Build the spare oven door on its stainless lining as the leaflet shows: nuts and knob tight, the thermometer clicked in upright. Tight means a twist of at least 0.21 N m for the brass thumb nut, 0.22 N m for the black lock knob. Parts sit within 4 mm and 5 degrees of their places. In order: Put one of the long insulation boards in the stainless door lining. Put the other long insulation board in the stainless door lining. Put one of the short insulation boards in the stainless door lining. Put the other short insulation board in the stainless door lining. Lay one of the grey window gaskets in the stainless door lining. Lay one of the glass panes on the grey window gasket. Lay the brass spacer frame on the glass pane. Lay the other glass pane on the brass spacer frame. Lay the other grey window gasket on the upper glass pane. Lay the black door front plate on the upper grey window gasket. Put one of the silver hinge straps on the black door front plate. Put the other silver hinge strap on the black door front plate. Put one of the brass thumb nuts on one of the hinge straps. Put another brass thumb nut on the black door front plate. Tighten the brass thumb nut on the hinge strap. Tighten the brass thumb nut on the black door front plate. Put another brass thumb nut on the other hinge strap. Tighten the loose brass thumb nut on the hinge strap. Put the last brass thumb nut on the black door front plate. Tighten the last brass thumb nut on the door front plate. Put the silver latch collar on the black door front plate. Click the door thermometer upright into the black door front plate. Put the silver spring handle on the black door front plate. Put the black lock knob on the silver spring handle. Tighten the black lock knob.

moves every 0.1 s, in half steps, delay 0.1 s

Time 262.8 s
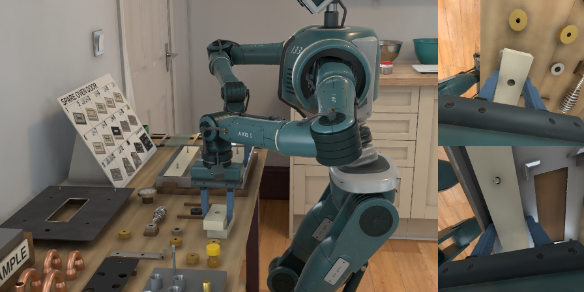C516 R508632653500600500401500514057e499559725 L496631556499600500402499519044e552570506

R500478500 L503466520500506500500
R500456504 L509452546498516500500
R499444522 L517458581498528500500
R499446546 L523476611500538500500e419588551
R495466580 L526488627500542500500e398562560
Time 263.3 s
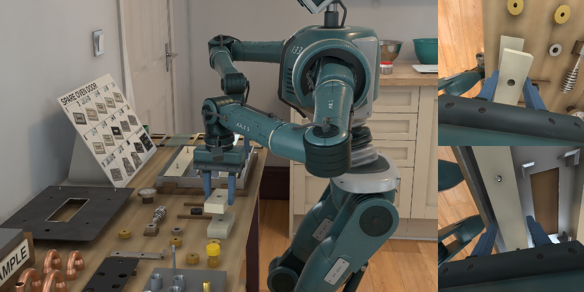C516 R508624654500600500401500515057e501554728 L498623565500600500404500529044e547579509

R493490609500500500520 L526492629500544500500e386534567
R496508625 L524494629500544500500e379516578
R500512624 L522494629500544500500e375498590
R508512622 L518494629500544500500e376478602
R516510621 L512494629500544498500e383458612
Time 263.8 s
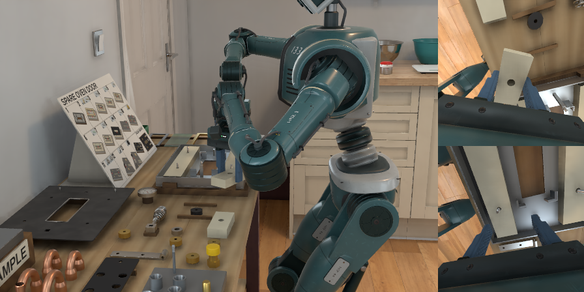C516 R507621678500600499401500515075e520552754 L504622596499600500420500560044e517588529

R526512621502500500500 L506494630502544498500e395438617
R534512620 L498494630502542498500e414438624
R543512616 L488494631502542500500e438462628
R549510613 L482494631502544500500
R553512609 L476494630502544500500
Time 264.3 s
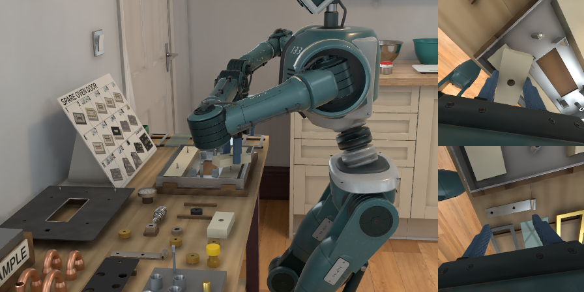C516 R514624713500600499401500514077e558555772 L505620633500600499453501588044e492576560

R552516601 L472494628502542500500
R539522578 L468494630502542500500
R523526549 L468494630502544498500
R509518521 L468496628502544498500
L469500620502540500500
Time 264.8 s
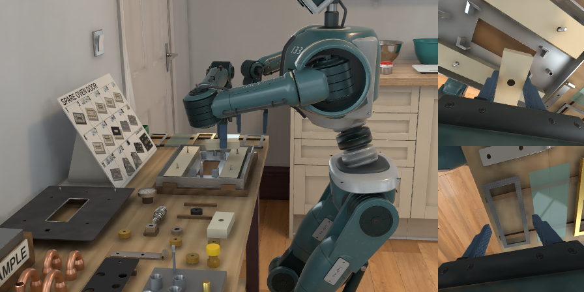C516 R525629735499600499401499514077e589558771 L498619666500600499491501600044e489572593

R500500500 L478514592504530500500
L484524559504518500500
L490526527
L497518508502502500500e502502504
L500510500
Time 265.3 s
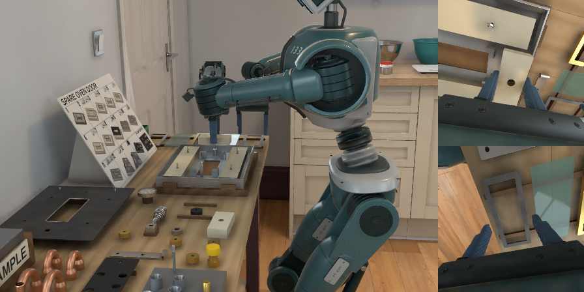C516 R525630736500600500401500514077e590558771 L493622686500600499514501599044e494571612

hold
hold
hold
hold
L500502496
L500506494
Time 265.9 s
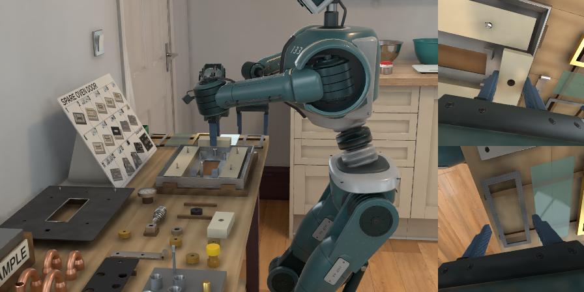C516 R525629736500600500401500514077e590558771 L492624686500600500514500599044e494571612

L500508492500498500500
L500508492
L500510494
L500510498
L500510500
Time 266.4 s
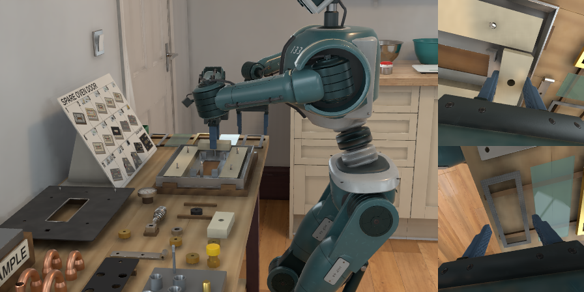C516 R525629736500600500401500514077e590558771 L492626685500600500513500599044e493572610

L500510500
L500514500
L500500500
hold
hold
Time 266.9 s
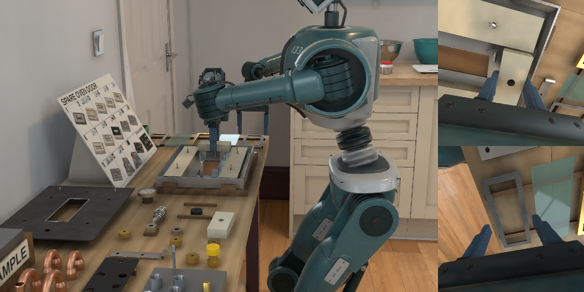C516 R525630736500600500401500514077e590558771 L492627684500600500513500599044e493573610

hold
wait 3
L502500502
hold
L502504502
L500508500
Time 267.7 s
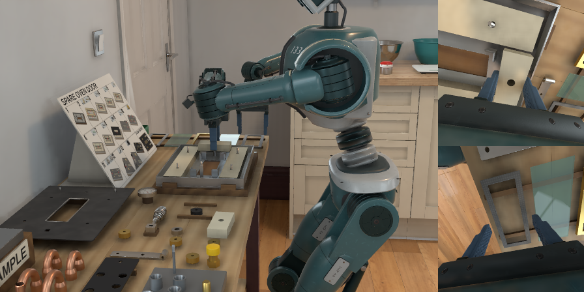C516 R525629736500600500401500514077e590558771 L493627685500600500513500599044e493573610

L500510500
L500510500
L500512500
L500512500
L500512500
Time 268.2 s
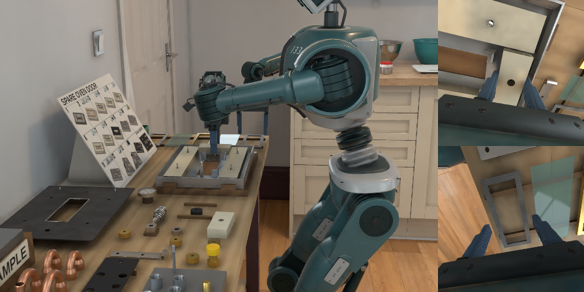C516 R525629736500600500401500514077e590558771 L493630685500600500513500599044e494574610

L500512500
L500512500
L500508500
hold
hold
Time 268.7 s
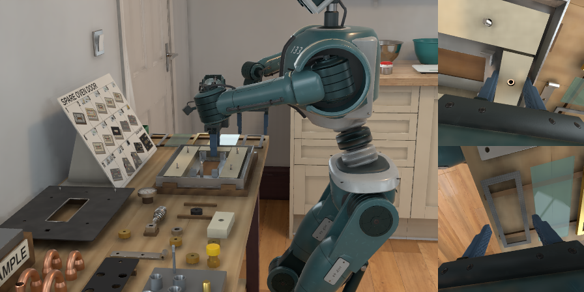C516 R525629736500600500401500514077e590558771 L493632685500600500513500599044e494575610

L500500500500500500500
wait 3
L500500500500500500514
L500500500500500500509
hold
hold
L500498502
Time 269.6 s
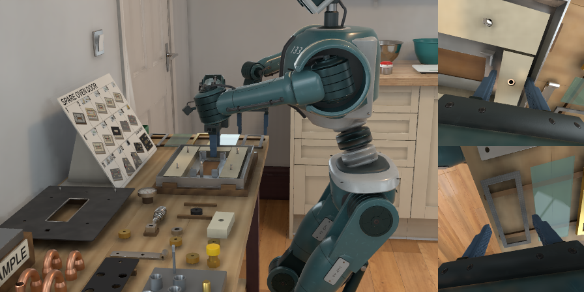C516 R525629736500600500401500514077e590558771 L493632685500600500513500599053e494575610

L500480500
L500456498500498500500
L501434482500494500500
L501426458500486500500
L503446420500472500500
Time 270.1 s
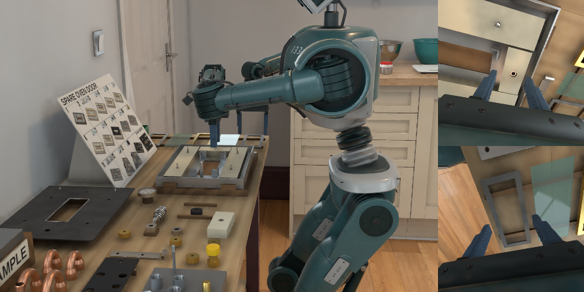C516 R525630736500600500401500514077e590558771 L493622682500600500510500599053e493572609

L503474388500462500514e473498391
L504494368500456500500
L504500364500454500500
L506502363500454498500
L504502364498454498500e514492365
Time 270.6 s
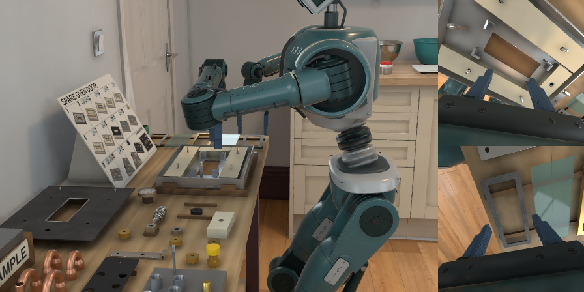C516 R525629736500600500401500514077e590558771 L494616652499600501475499597067e488572582

L504502364498454498500e523476362
L506502363498454498500e539484359
L508504363500454498500e558494364
L506502363500454498500
L504502366500454498500
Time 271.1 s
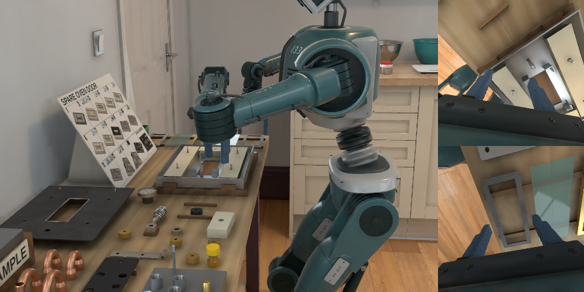C516 R525629736500600500401500514077e590558771 L495616617500600501438499579067e496570546

L506502365498454498500
L506502363498452500500
L506502365500454500500
L506502365500454498500
L504504368500456498500
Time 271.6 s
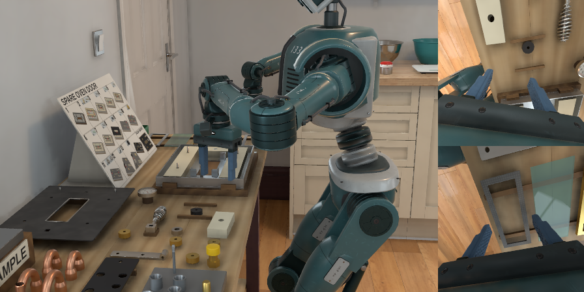C516 R525629736500600500401500514077e590558771 L497616582500600501412499547067e524565515

L502516376498458500500
L503532392498462500500
L504546428500474500500
L502552464500488500500
L499536490
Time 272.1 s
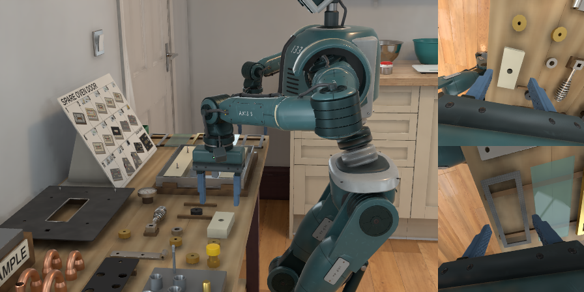C516 R525629736500600500401500514077e590558771 L498622556500600501402500518067e551557505

L498514498
hold
L500500500
L500502502
L503516512
L505532522500502500500
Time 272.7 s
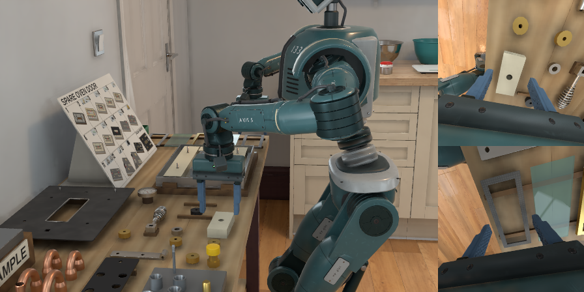C516 R525629736500600500401500514077e590558771 L498627555500600500401500517067e552558505

L505546518
L502550508500500500468
L500534500500500500500
L500514500
hold
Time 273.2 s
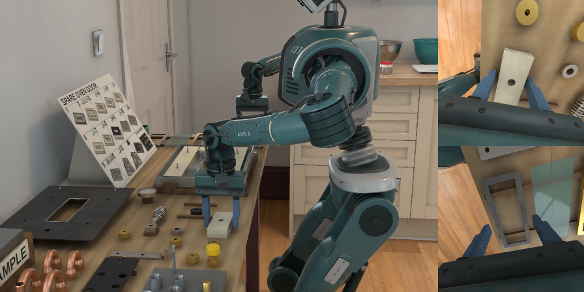C516 R525629736500600500401500514077e590558771 L499637558500600500402500518056e548561506

hold
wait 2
L500498500
L498496502
L497480514500510500500
L492462535500522500500
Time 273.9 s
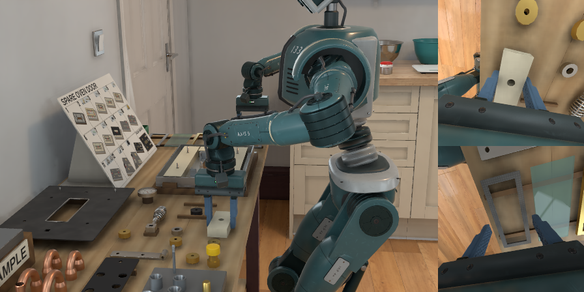C516 R525629736500600500401500514077e590558771 L498637558500600500402500519044e548561506

L488454567500542500500
L482458593498560500500
L479462608498572500500e393530545
L477464612500574500500
L479466612500572500500
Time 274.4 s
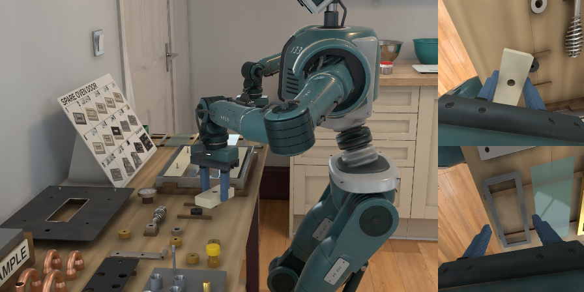C516 R525630736500600500401500514077e590558771 L494626579500600500422500562044e531567512

L481466613500572500500
L479464614500574500500
L479464612500572500500
L479466610500570500500e420488597
L481470605500568500500
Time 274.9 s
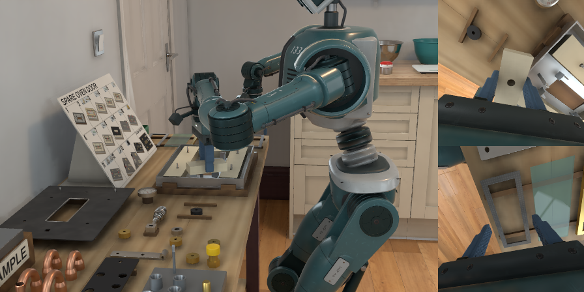C516 R525629736500600500401500514077e590558771 L488617609501600500476500597044e504570534

L483482585500556500500
L490496559500538500500
L494506528502520502500
L497510510
L500510500
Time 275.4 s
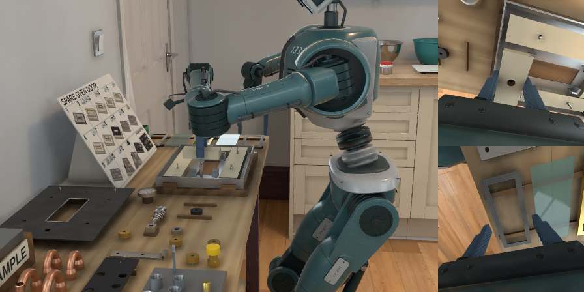C516 R525630736500600500401500514077e590558771 L485615625500600500513500599044e493568552

hold
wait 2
L500500500
L498504500
L498508500
L498512500
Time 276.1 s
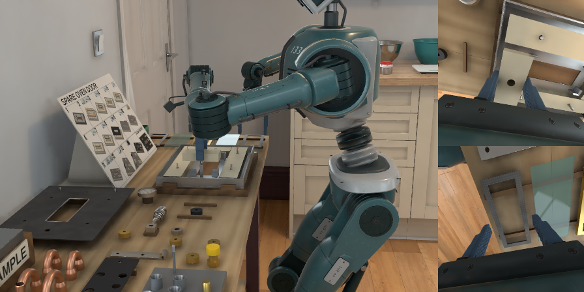C516 R525629736500600500401500514077e590558771 L485616625500600500513500599044e493569551

L500512500
L500512500
L500512500
L500512500
L500512500
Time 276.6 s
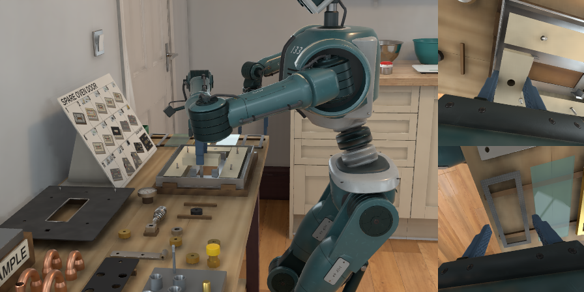C516 R525629736500600500401500514077e590558771 L485619625500600500513500599044e494571551

L500510500
L500510500
L500512500
L500512500
L498512500
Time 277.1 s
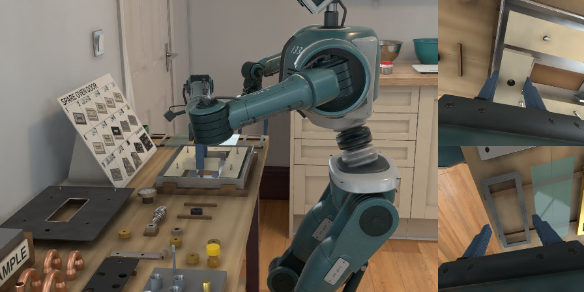C516 R525629736500600500401500514077e590558771 L485622625500600500513500599044e494572551

L498512500
L500512500
L502510500
L500510500
L500512500
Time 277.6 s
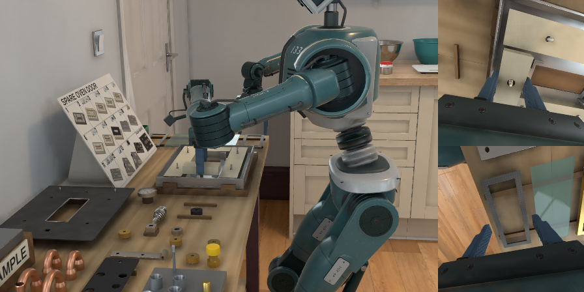C516 R525629736500600500401500514077e590558771 L485625625500600500513500599044e494574551

L500512500
L500512502
L500510500
L500510500
L500512500
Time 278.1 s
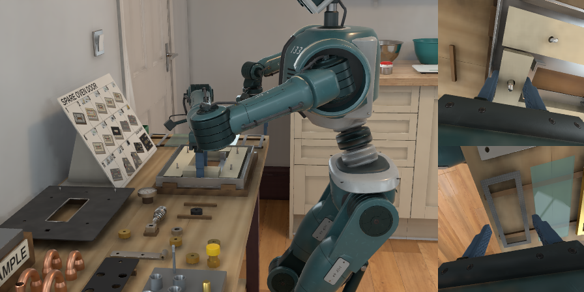C516 R525629736500600500401500514077e590558771 L485629625500600500513500599044e495575551

L500512500
L500512500
L500512500
L500510500
hold
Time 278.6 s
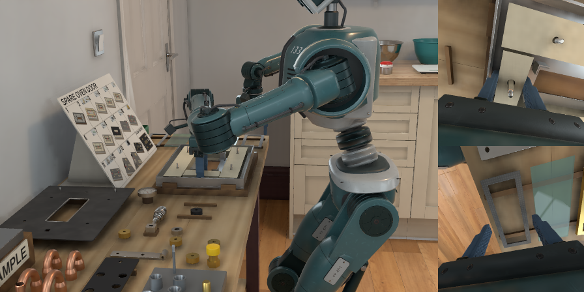C516 R525629736500600500401500514077e590558771 L485632625500600500513500599044e495577551

L500502500
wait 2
R500516498 L500502500500500500515
R500530494 L500502500500500500509
R500534496
R500526498
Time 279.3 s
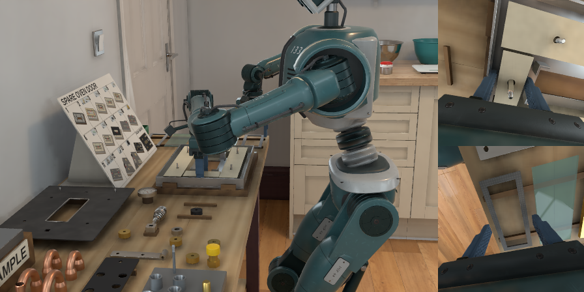C516 R525633735500600500401500514077e588558771 L485632625501600500513500599053e495577551

R500516500
R500508500500500500484
hold
hold
hold
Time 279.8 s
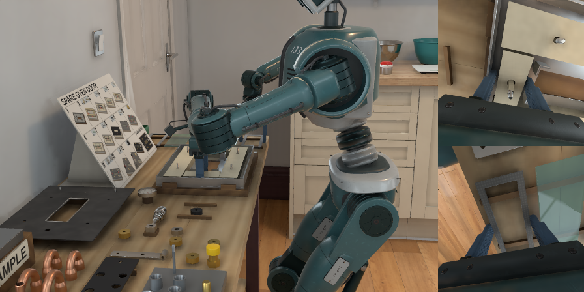C516 R526637735500600500401500515070e587558772 L485632625500600500513500599053e495577551

R500496498 L500496500
R496472494500500500492 L500476500
R487448485 L498452498
R465446456 L487432483e495458488
R443458423 L472424464
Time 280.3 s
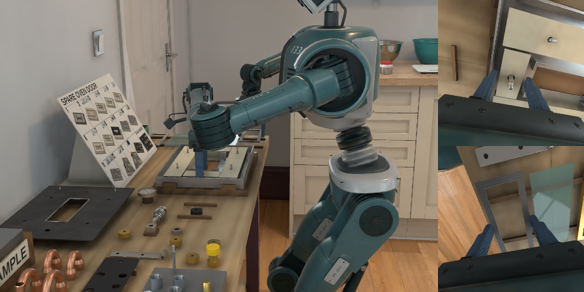C516 R524630733500600500401500515069e586558772 L484626625500600500513499599053e495575551

R426474402 L450440437
R421486395 L435464414
R423492391 L432478398
R429492388e342484448 L439480392e526490462
R437492384e353482431 L463480384e550482433
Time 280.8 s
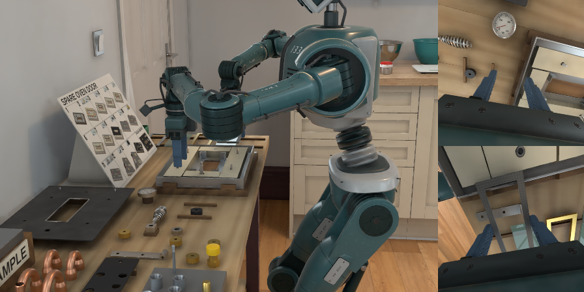C516 R505624706500600500401500515069e548556770 L470614605501600501513499599053e500566539

R444492379e367488422 L490480378e567476420
R456494372e378494407 L522480378
R464494370 L543484383
R472494369 L555486388
R478496375 L558490396
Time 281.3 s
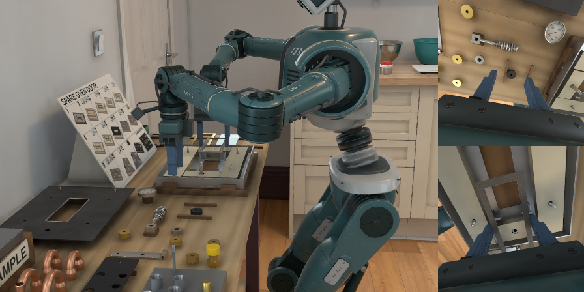C516 R492623674500600501401500515069e514553748 L473608574500600501513499599053e518562519

R484504403 L545504423
R488510435 L529514450
R494516468 L513514477
R497514490
R500510500
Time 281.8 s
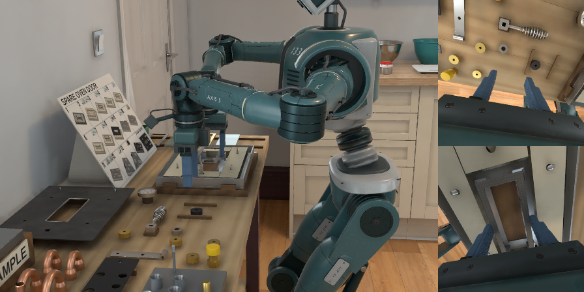C516 R489624655500600500401500515069e501555728 L481610559500600501513499599053e537560509

hold
hold
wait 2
R498504500
R498508500
R500512500
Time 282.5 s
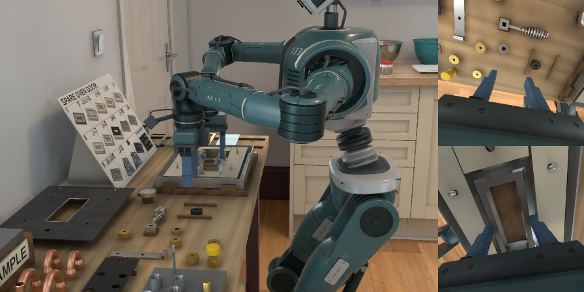C516 R489626655500600500401500515069e501556728 L481610559500600500513500599053e536560509

R500512500
R500512500
R500512500
R500512500
R500512500
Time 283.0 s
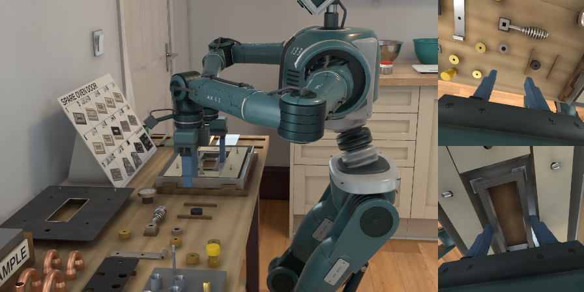C516 R489629655500600500401500515069e500557728 L481610559500600500513500599053e536560509

R500512500
R500512500
R500512500
R500512500
R500510500
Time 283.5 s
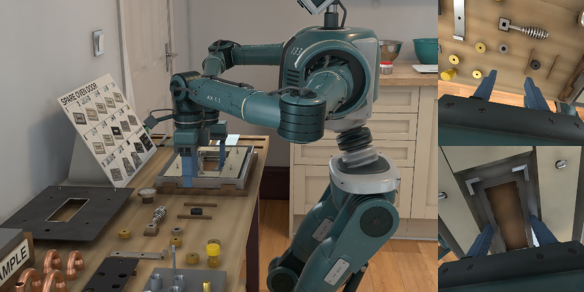C516 R489632655500600500401500515069e500559728 L481610559500600500513499599053e536560509

R500506500
hold
hold
R500502500500500502514
R500502500500500502504
hold
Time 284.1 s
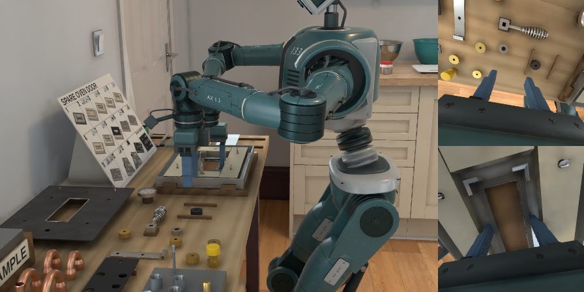C516 R489633655500600500401500514071e500560727 L481610559500600500513500599053e536560509

R502502500500500500500
R502496500
R502470500
R500446508e503466512
R506450532e516462533
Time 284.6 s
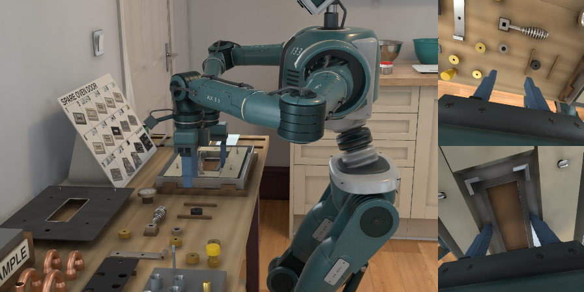C516 R489631655500600500401500514073e500559728 L481610559500600500513500599053e536560509

R512468563
R516488599
R520500623500500500505
R524504635
R527506637
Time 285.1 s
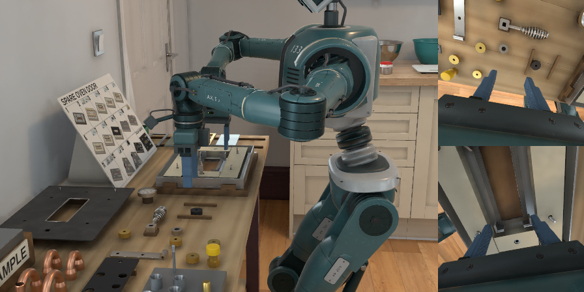C516 R492623674499600500401499514078e512553746 L481610559500600501513499599053e537559509

R524506633
R522506633
R524506635
R524506635
R524506633
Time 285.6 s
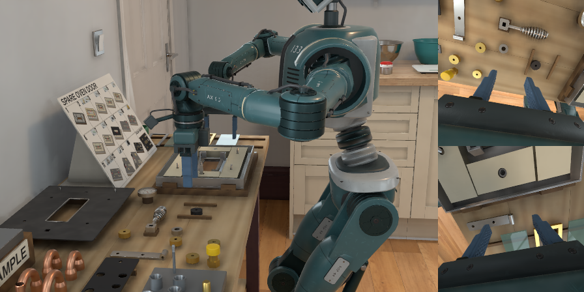C516 R498625709499600499401499514078e544555768 L481610559500600501513499599053e537559509

R522510623
R518518595
R512524559
R504518528 L500500500
hold
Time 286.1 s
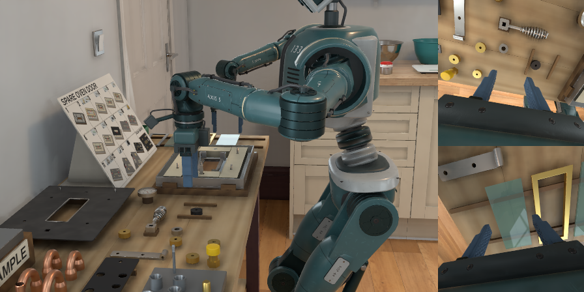C516 R504628736499600499401499514078e568556773 L481610559500600501513499599053e537559509

hold
hold
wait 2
R498500498
hold
hold
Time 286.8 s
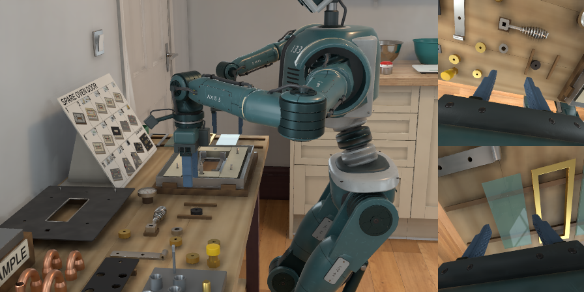C516 R504629738499600500401499514078e568557773 L481610559500600500513500599053e537559509

hold
R500514502
R500528502
R500536500
R500532500
